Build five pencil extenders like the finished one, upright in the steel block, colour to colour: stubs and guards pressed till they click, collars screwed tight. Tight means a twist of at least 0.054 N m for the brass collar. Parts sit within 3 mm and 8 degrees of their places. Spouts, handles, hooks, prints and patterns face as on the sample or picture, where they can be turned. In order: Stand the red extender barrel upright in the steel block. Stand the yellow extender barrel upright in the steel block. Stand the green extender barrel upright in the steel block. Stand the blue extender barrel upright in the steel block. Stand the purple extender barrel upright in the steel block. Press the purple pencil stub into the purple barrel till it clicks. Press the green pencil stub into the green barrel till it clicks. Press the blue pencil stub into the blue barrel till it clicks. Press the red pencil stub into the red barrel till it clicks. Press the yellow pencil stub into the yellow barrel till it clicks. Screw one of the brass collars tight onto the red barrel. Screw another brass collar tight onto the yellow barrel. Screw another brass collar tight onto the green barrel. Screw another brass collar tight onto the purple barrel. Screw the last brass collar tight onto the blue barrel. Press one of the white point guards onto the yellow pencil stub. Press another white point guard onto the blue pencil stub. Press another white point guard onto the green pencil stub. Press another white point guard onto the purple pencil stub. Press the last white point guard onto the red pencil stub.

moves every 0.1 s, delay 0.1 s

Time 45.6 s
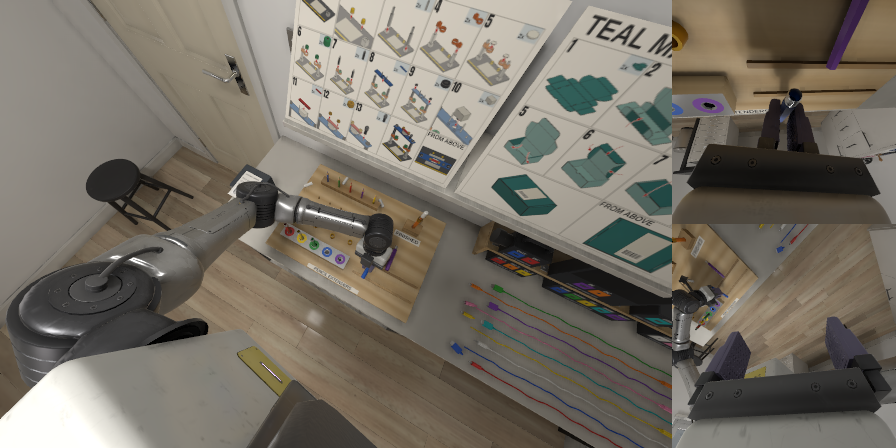C570 R589558213500600500550500413094e619550147 L527684283502596472580482443013e450631312 E537569

L467485512523508473500
L467487513524507474500
L465489514527507476500
L465490514528506477500
L466492514529505479500
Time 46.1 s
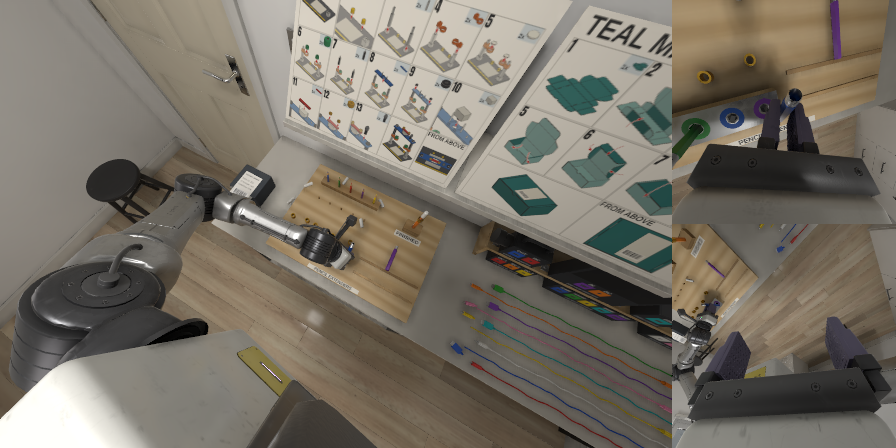C570 R589558213500600500550500413094e619550147 L508676290547587513560479423013e414626314 E537569

L467495513528504481500e449490480
L473499510524503485500e461493481
L481504507519502489500e474498483
L491509504511501494500
L497512502
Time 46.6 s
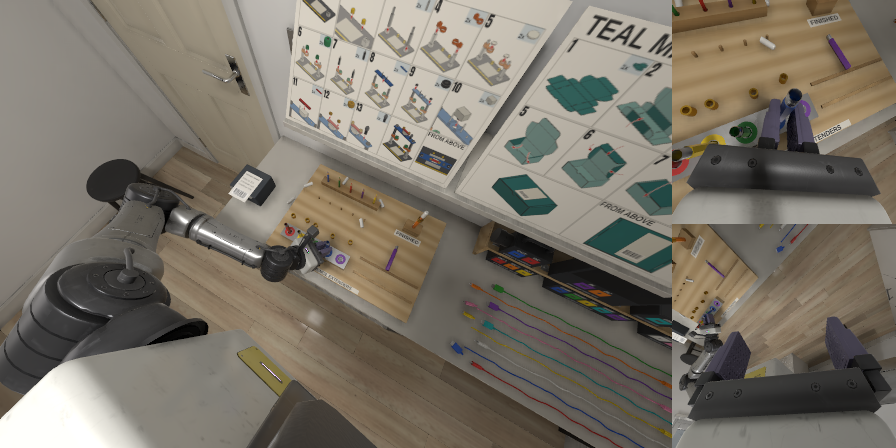C570 R589558213500600500550500413094e619550147 L494676295570559541551499414013e390623305 E537569

L501509501
L501505501
hold
hold
L500500500
hold
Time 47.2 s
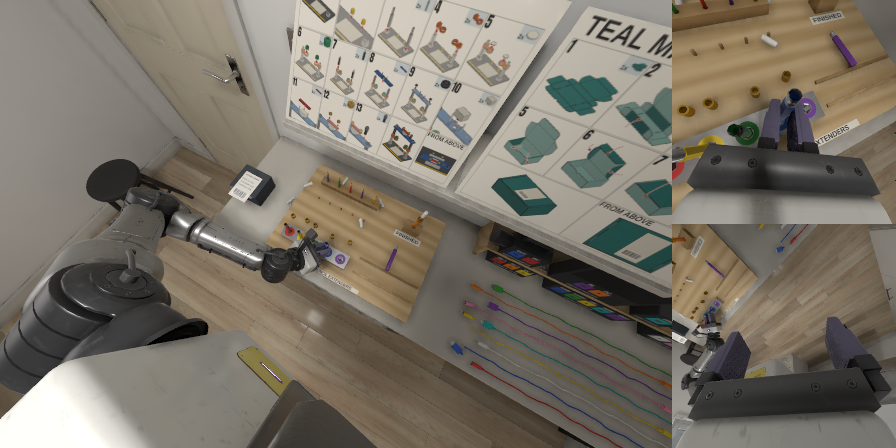C570 R589558213500600500550500413094e619550147 L494679296570558542551500414013e389624303 E537569

hold
L499501500
L498503500
L498504500
L499505500
L500505500
L501506499
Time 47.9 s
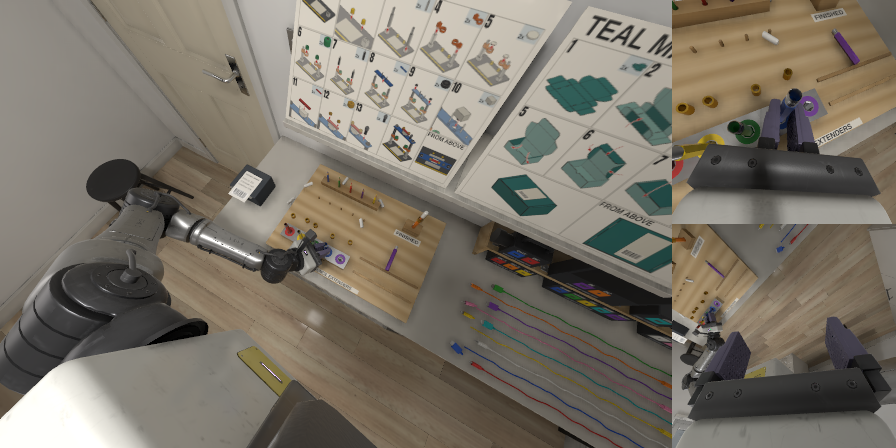C570 R589558213500600500550500413094e619550147 L493681296570558542551500414013e389624302 E537569

L500506500
L500506500
L500505500
L500505500
L500506500
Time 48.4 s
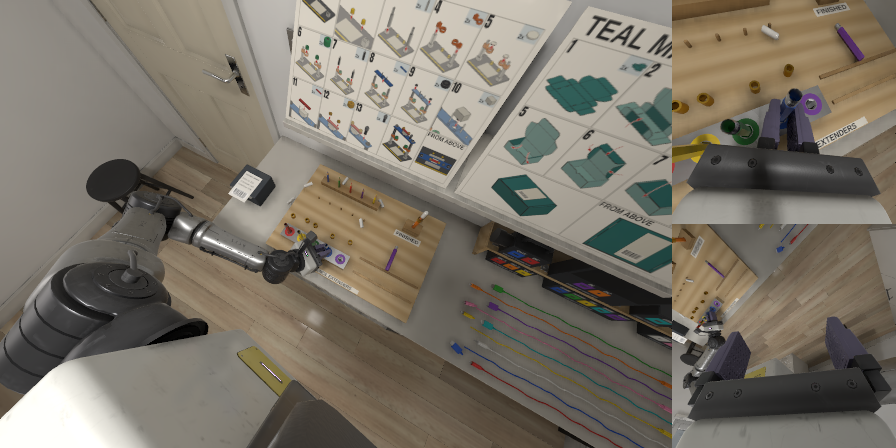C570 R589558213500600500550500413094e619550147 L493684296570558542551500414013e390626301 E537569

L500506500
L500505500
L500504500
L500503500
hold
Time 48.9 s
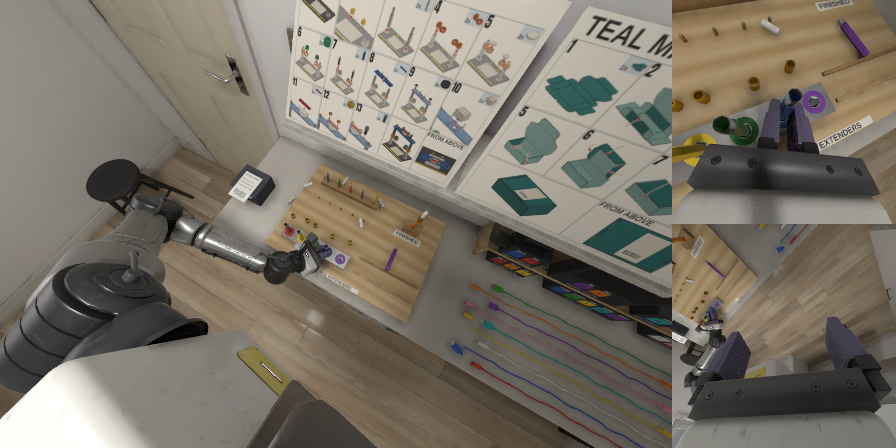C570 R589558213500600500550500413094e619550147 L493687296570558542551500414013e390627300 E537569

hold
L500500500
hold
hold
hold
L500500500500500500517
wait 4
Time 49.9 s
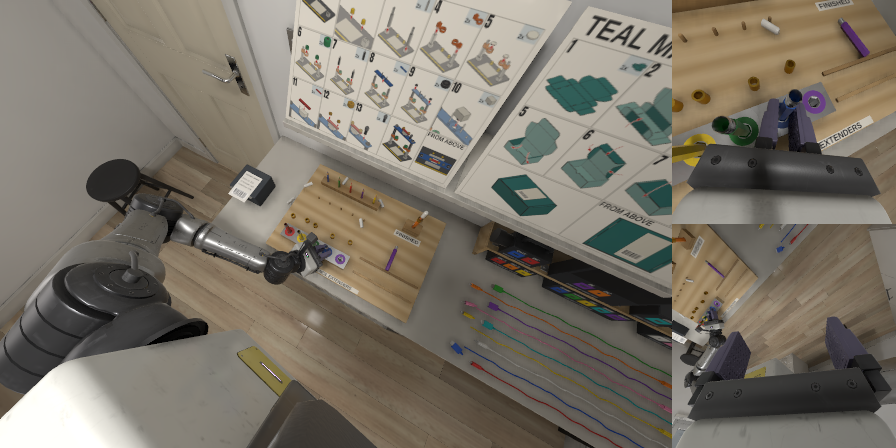C570 R589558213500600500550500413094e619550147 L493687296570558542551500414020e390627300 E537569

hold
L499499499
L495495497
L490489494
L485478491
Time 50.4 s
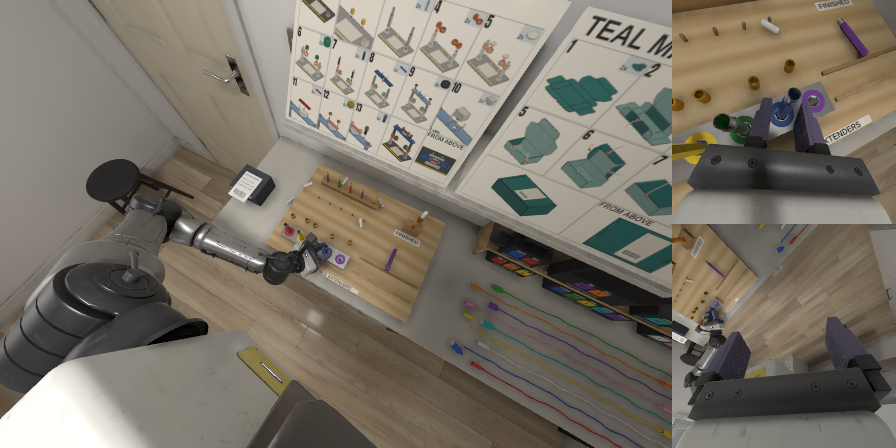C570 R589558213500600500550500413094e619550147 L493686295570558542551500414030e389626300 E537569

L485471487
L498477474
L516489461500500499504e515525487
L535498459e532539483
L545503467e543542482
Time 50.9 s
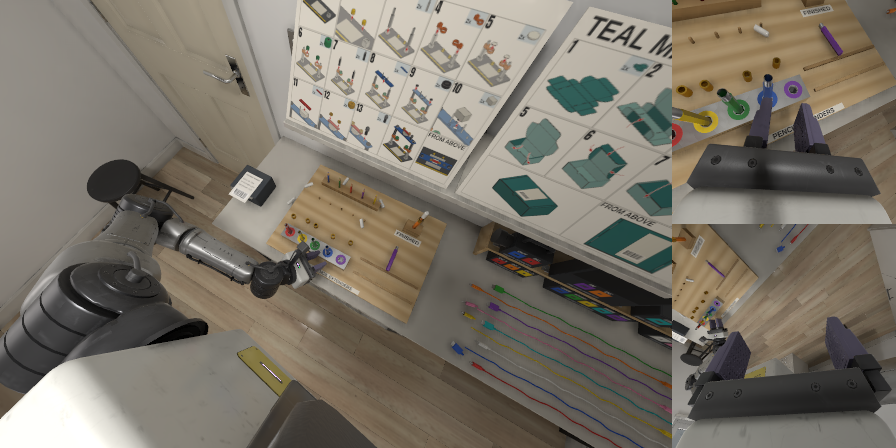C569 R589558212500600500550500413094e619550147 L491675283570558542551500414030e387627297 E537569

L552506482e550537487
L555507496499500501500e553528495
L553507508494499505500e552517504
L548507514487497509500e551508511
L540508516479495514500e550501516
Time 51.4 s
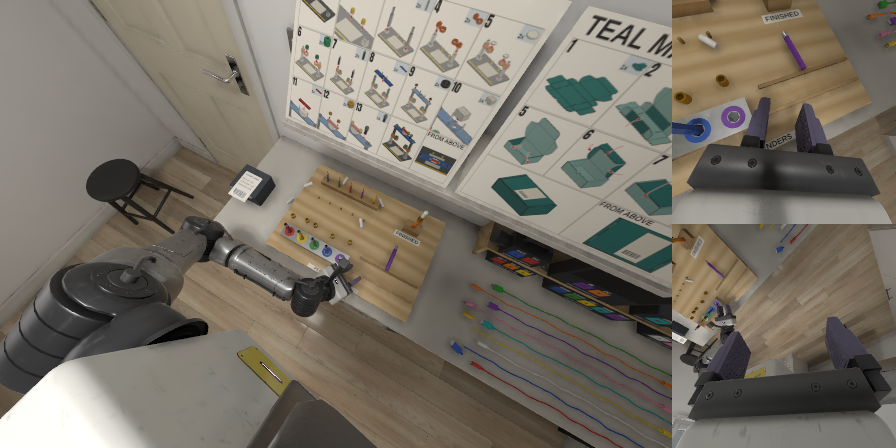C570 R589558213500600500550500413094e619550147 L518678276568561540552498415034e413644293 E537569

L533509515474493519500e549496517
L530508515473492522500
L530507515473491523500
L529507516474490524500
L527506517476489525500
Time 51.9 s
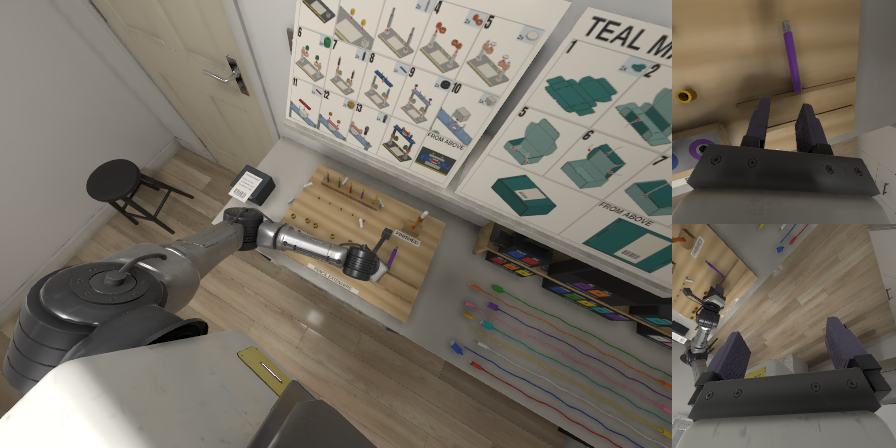C570 R589558213500600500550500413094e619550147 L537683285537592513567483428034e441643300 E537569

L527506517479489526500
L526506516481489526500
L521506514484490523500
L514508511488493518500
L506514506494496511500
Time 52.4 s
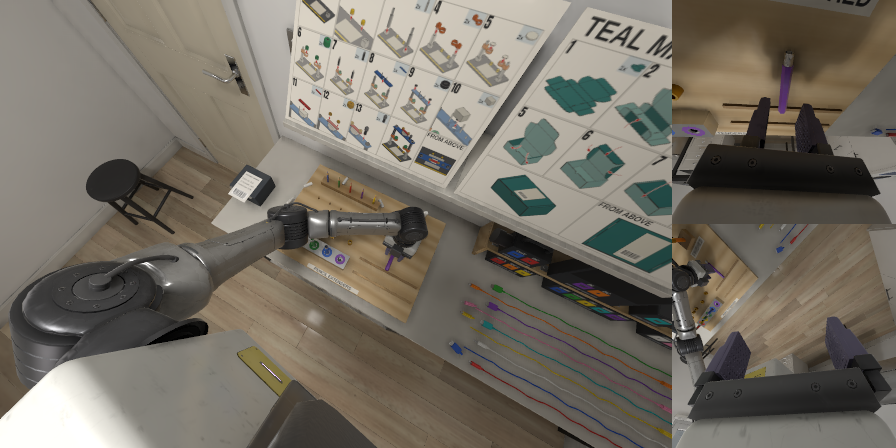C570 R589558213500600500550500413094e619550147 L552686294493597477586494449034e473635298 E537569

L502517502
L499512500
hold
L500501501
hold
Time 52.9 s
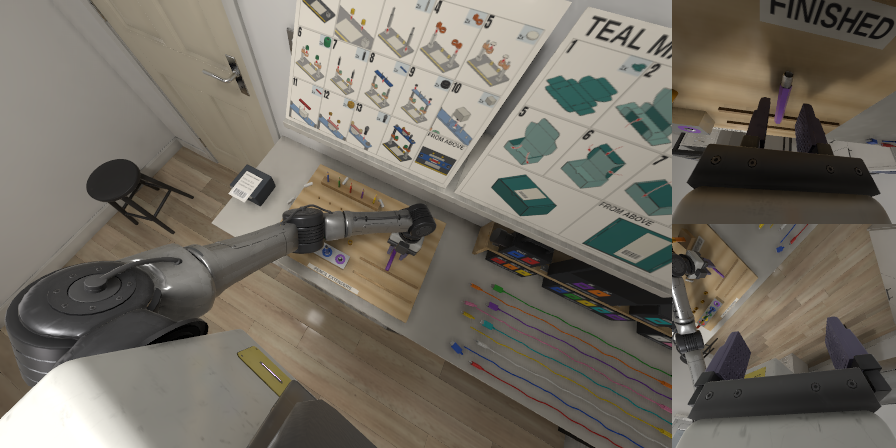C570 R589558213500600500550500413094e619550147 L553692295484595472588500452034e481633295 E537569

hold
L499505500500499500500
L499510500500498500500
L499513500500498500500
L500512500
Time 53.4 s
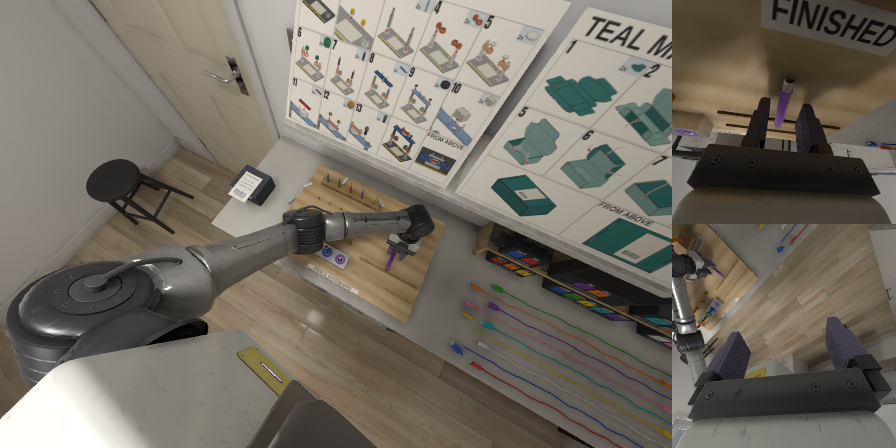C570 R589558213500600500550500413094e619550147 L553694295485595472588500453034e481633295 E537569

L500507500
L500502500
hold
L500500501500500500466
L500500500
hold
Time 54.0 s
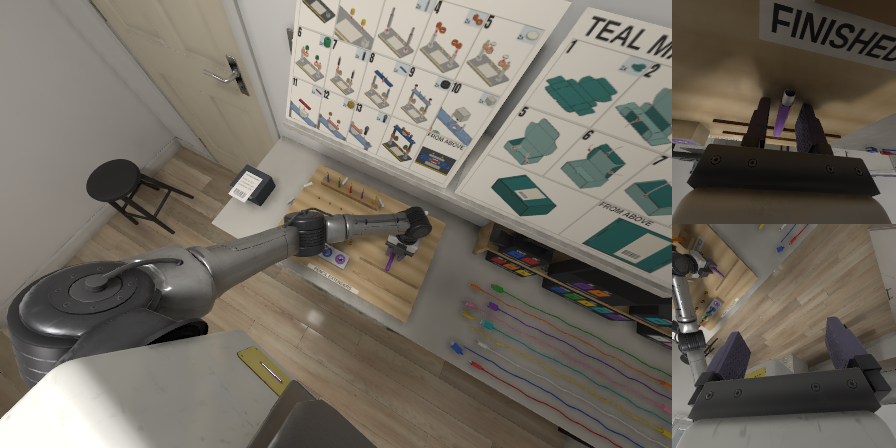C570 R589558213500600500550500413094e619550147 L553697295485595472589500454034e482633294 E537569

hold
hold
hold
hold
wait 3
L500494500
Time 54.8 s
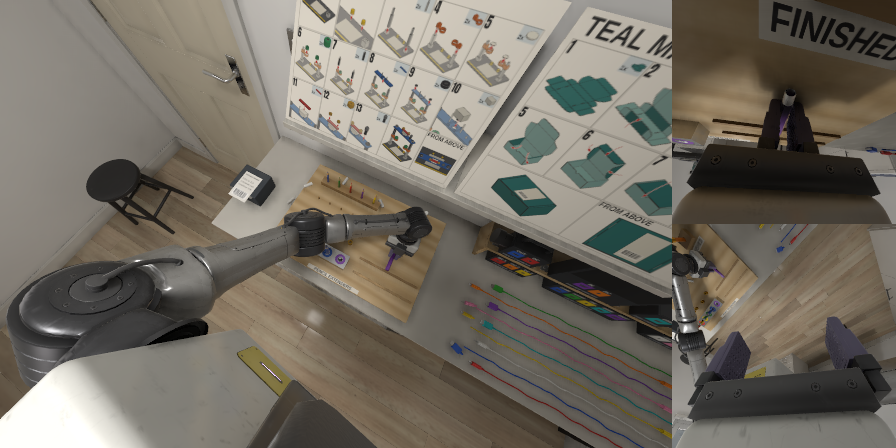C570 R589558213500600500550500413094e619550147 L553697295485595471589500454012e482633293 E537569

L499489500501500499500
L496487500503502494500
L491487500506503488500e467509515
L483486499510505482500
L476485498513507478500
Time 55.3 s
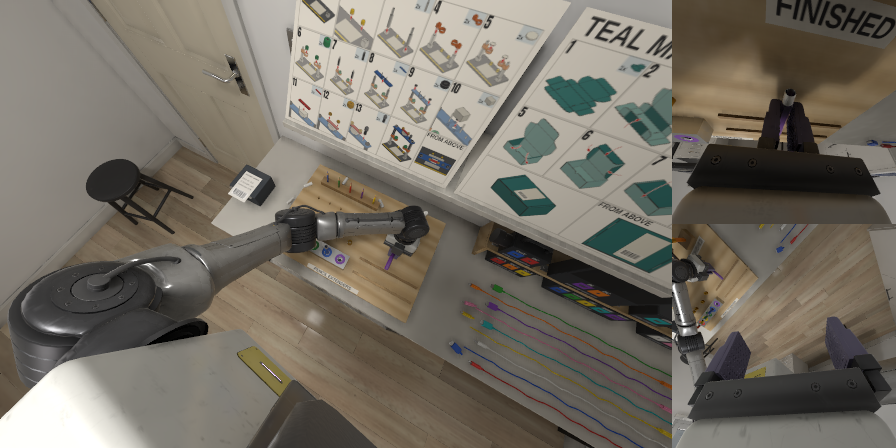C570 R589558213500600500550500413094e619550147 L551692295494597477587494451012e474636297 E537569

L471485496516508476500
L470484495518508475500
L469483496520508475500
L468483496522508475500
L468484496523507476500
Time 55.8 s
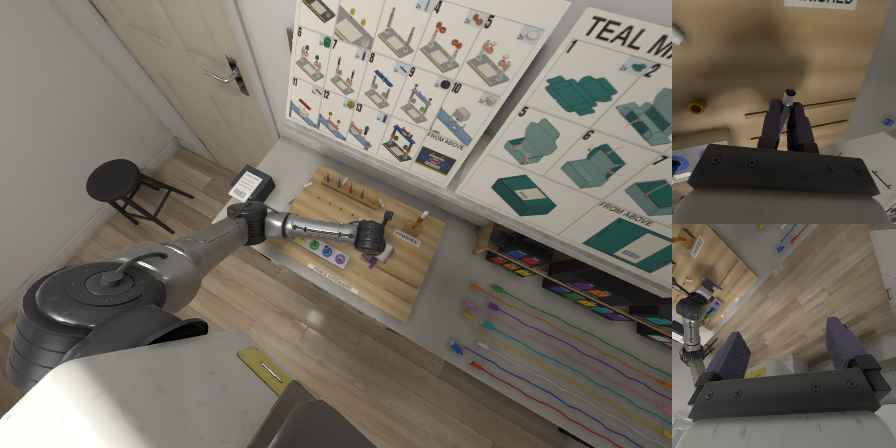C570 R589558213500600500550500413094e619550147 L536683294536593506572477435012e439641303 E537569

L467484496524506477500
L466484496525505478500
L466485496526504478500e443497477
L467486496526503480500
L468488496525502482500
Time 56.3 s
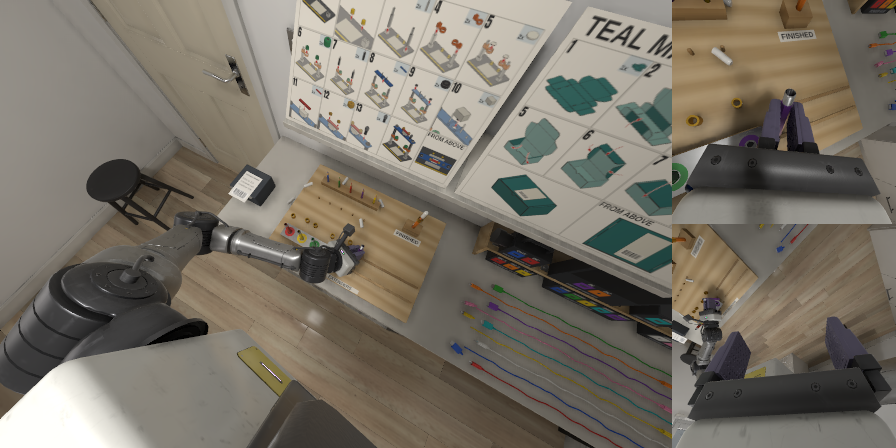C570 R589558213500600500550500413094e619550147 L518674291572560536555484418012e406640295 E537569

L473493496521501485500
L480500497516500489500
L489506499510499493500
L496511500
L500511500
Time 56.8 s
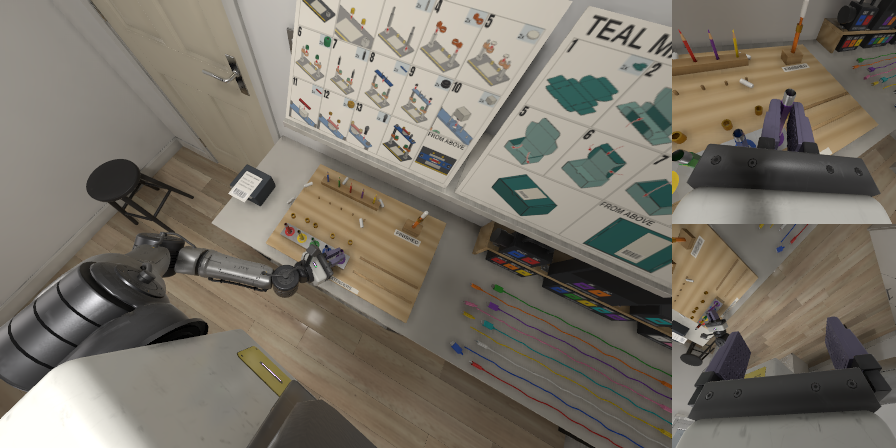C570 R589558213500600500550500413094e619550147 L505671289583526549551500414012e389640280 E537569

L501507501
hold
hold
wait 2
L499501500500500501500
L499503501
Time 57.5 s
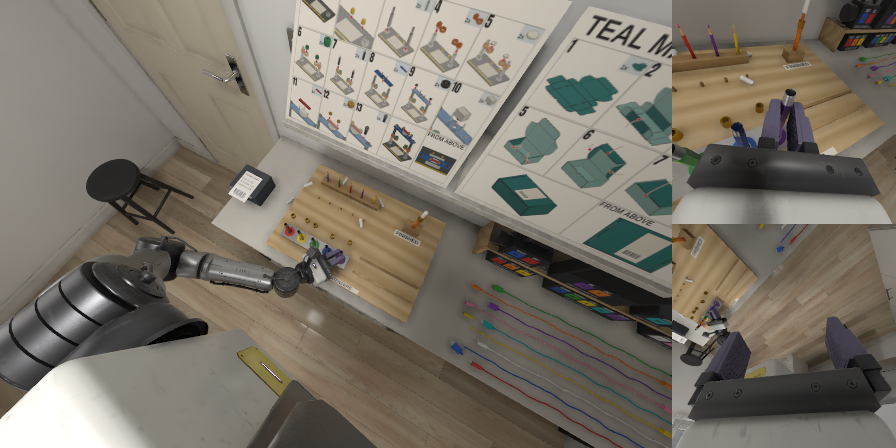C570 R589558213500600500550500413094e619550147 L505674289583525550552500414012e389641278 E537569

L499504501e501499504
L500505500e502499503
L500506500e501500500
L500506499e501502498
L500507500e500502498
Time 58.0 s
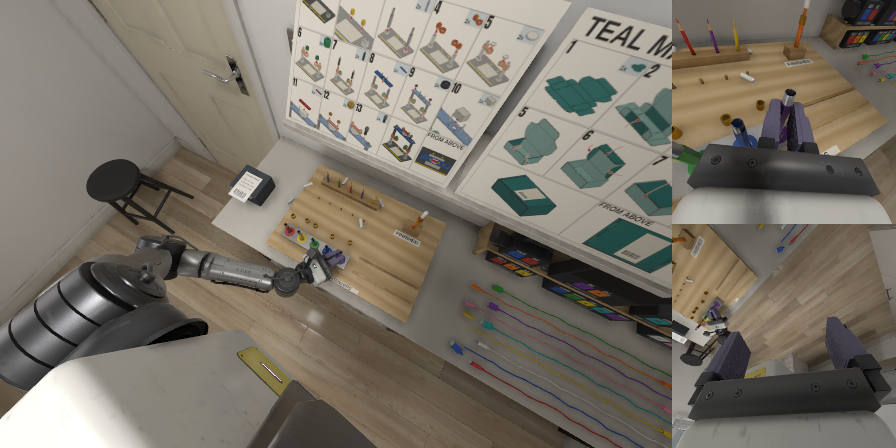C570 R589558213500600500550500413094e619550147 L505677290583526550551500414012e390641279 E537569

L500509500e501502498
L499500499500500501500e499499501
hold
hold
hold
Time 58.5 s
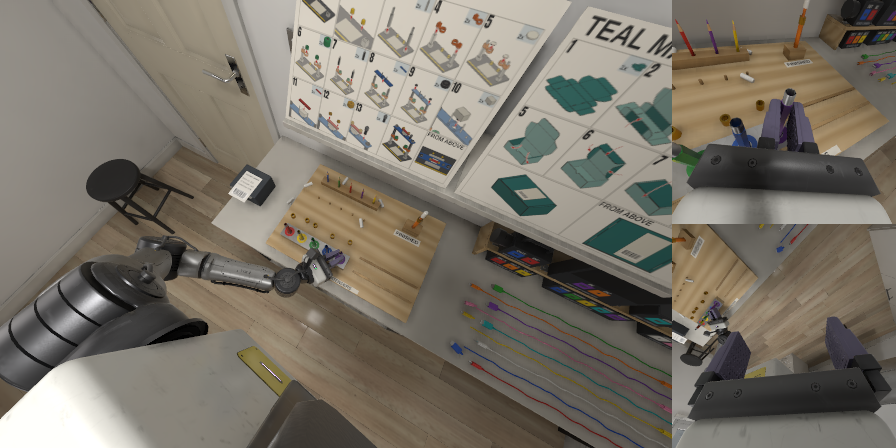C570 R589558213500600500550500413094e619550147 L505677290583525550551501414012e390641279 E537569

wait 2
L500498500499500501500
L500496500
L499495500
L500497500
hold
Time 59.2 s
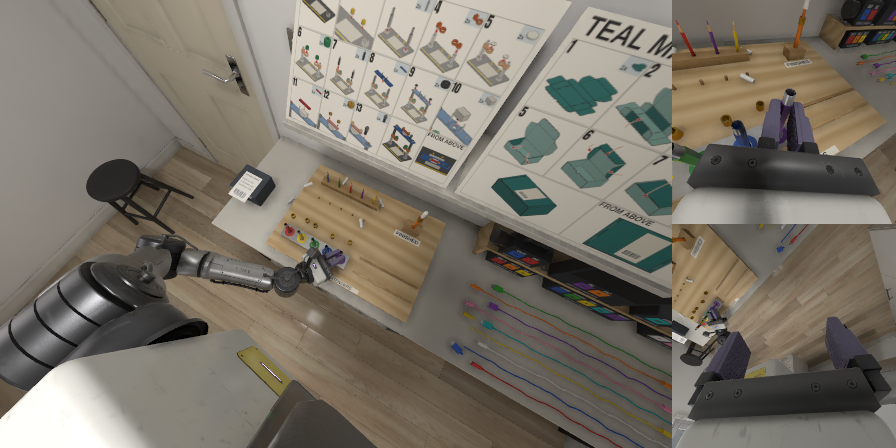C570 R589558213500600500550500413094e619550147 L505675290583527550551500414012e389640280 E537569

hold
hold
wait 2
L500501501
L500503501
L500505500
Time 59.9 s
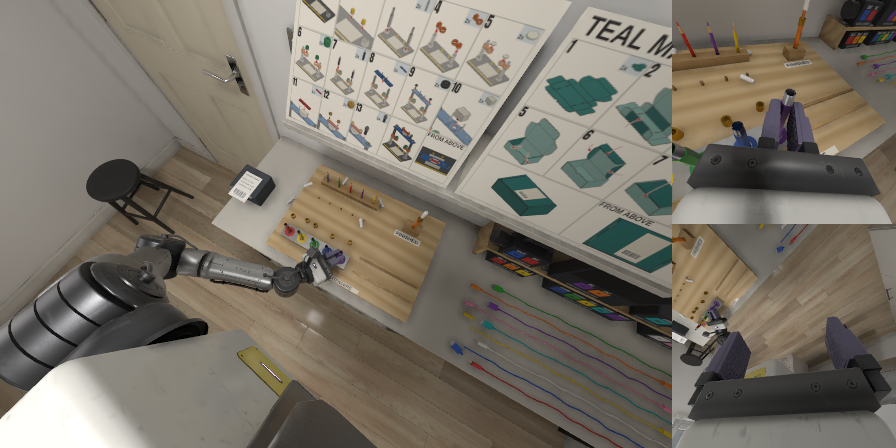C570 R589558213500600500550500413094e619550147 L505675290583527549551500414012e389640280 E537569

L500506500
L500506500
L499506500
L500506500
L500506500
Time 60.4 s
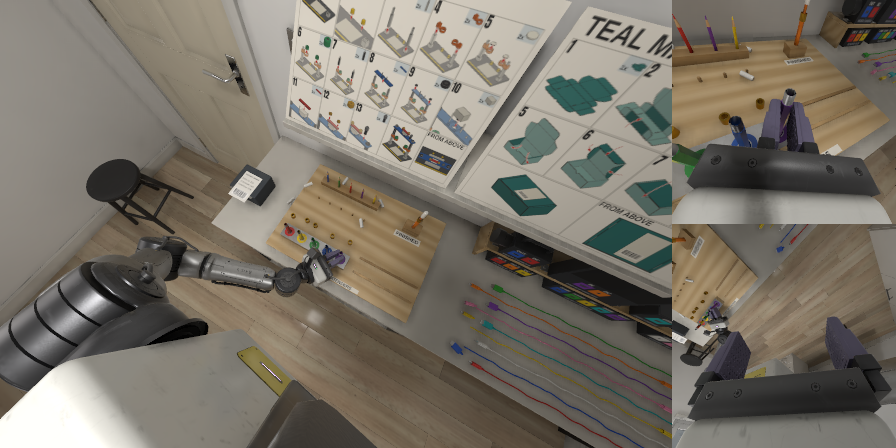C570 R589558213500600500550500413094e619550147 L505678290583526549551500414012e390641278 E537569

L500506500
L500507500
L500507500
L500507500
hold
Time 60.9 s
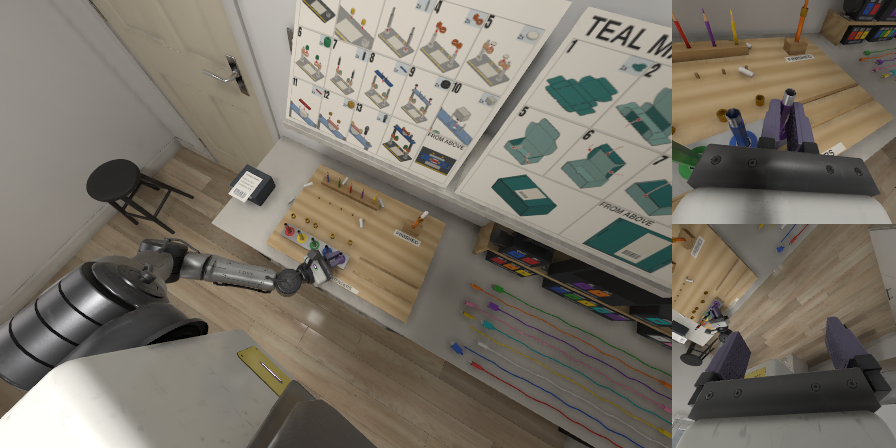C570 R589558213500600500550500413094e619550147 L505681290583526549551500414012e390642277 E537569

hold
hold
L500500500500500500500
hold
R500500500
hold
L500500500500500500517
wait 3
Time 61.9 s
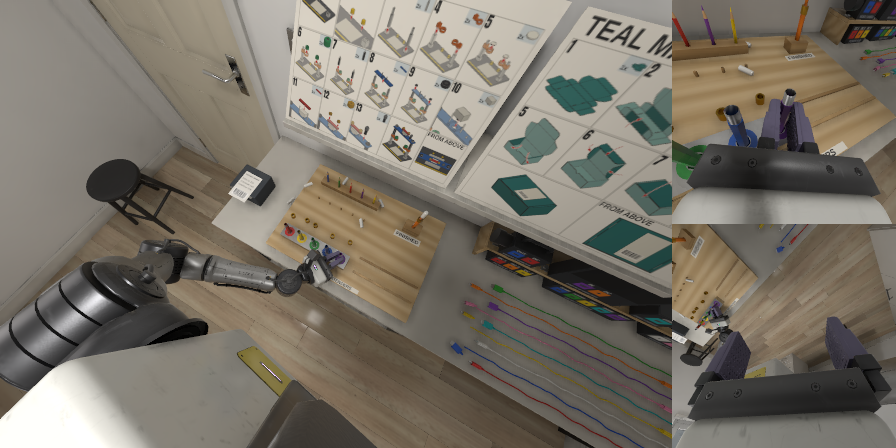C570 R589558213500600500550500413094e619550147 L505682290583526549551500414017e390642277 E537569

hold
hold
L499498500
L497493498
L494487497500500501500
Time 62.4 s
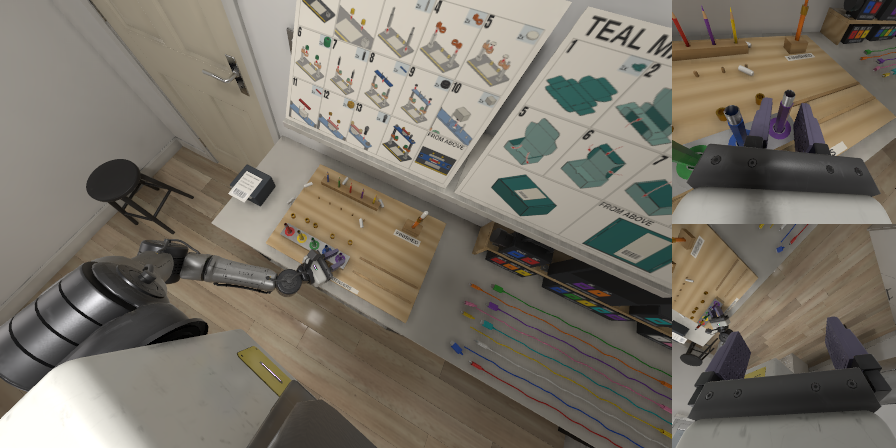C570 R589558213500600500550500413094e619550147 L505682290583526549551500414029e390642277 E537569

L491479495
L489474494
L488473493
L491476499498499501496e491488510
L500485516491495507500e505490526
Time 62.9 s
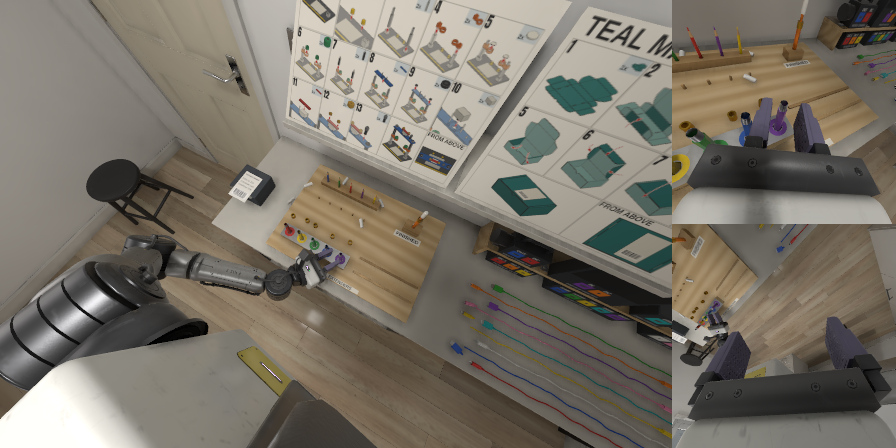C570 R589558213500600500550500413094e619550147 L500670287583527549551501414029e384637279 E537569

L508494533485491513500e518493536
L515502543482489516500e529496538
L518508545480488518500
L521510548479485520500
L522510552479483522500
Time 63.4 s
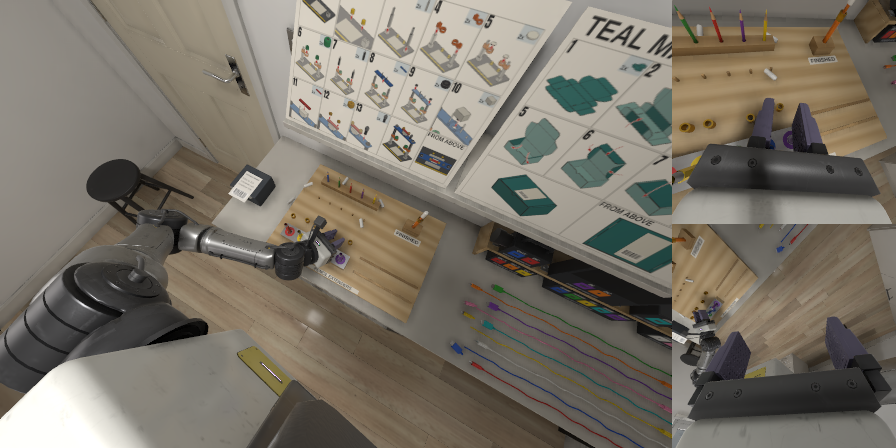C570 R589558213500600500550500413094e619550147 L504668304565557550565492425025e394634296 E537569

L523509552479482522500e558500530
L523509551481481522500e562497526
L524508551487487516500e554495519
L526508551494494507500e541494514
L522509545e530494510
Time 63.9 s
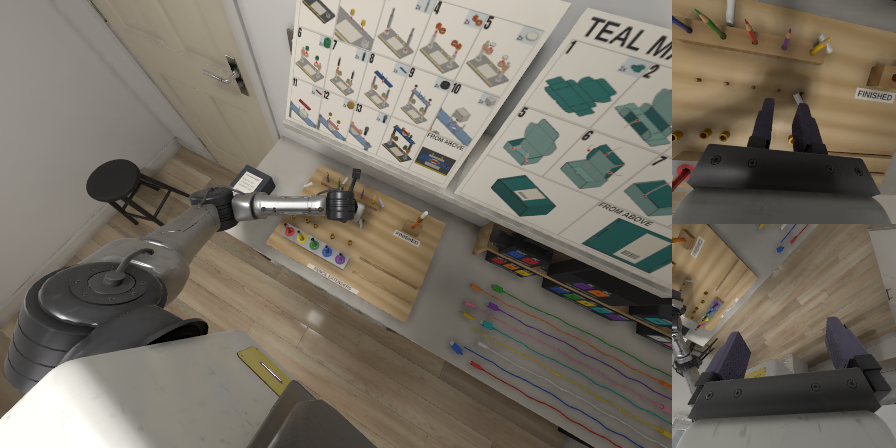C570 R589558213500600500550500413094e619550147 L517673333522590538587500450025e425633310 E537569

L519510537
L514514526
L507518514
L502515506
hold
